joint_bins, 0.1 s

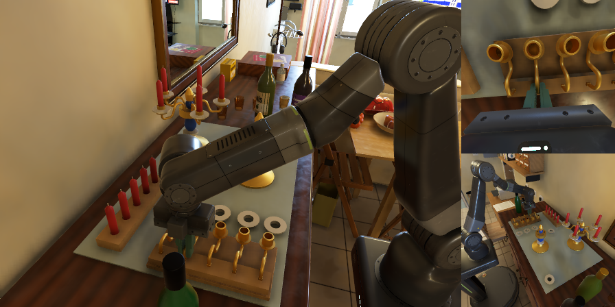R joints -22 39 78 3 62 111, 578 147 55, 0 5 -100, -100 1 0, 7. Torso joints 513. Base. Camera 408 521 563, 18 -82 -54, -97 -25 4

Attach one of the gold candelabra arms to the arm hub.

128 126 126 128 132 128 1 128 128 128 128
